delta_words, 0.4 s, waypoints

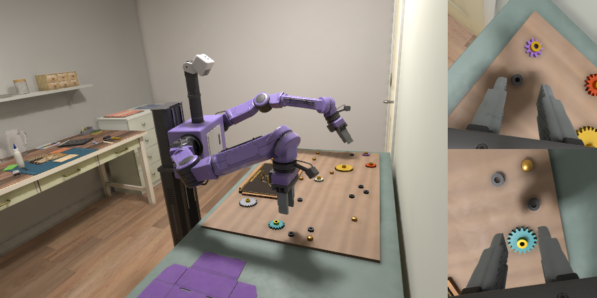R 143 460 794, 0 100 1, -53 1 -84, 38. L 565 466 1380, 48 87 -15, 1 -18 -98, 38. Base. Camera 1356, -3 31 95, 99 11 0

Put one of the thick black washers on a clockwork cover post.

R right 6 down 43 near 29 tipnear 1 ccw 15 L right 24 down 35 near 10 tipaway 9 cw 18 tipright 8 B500500500
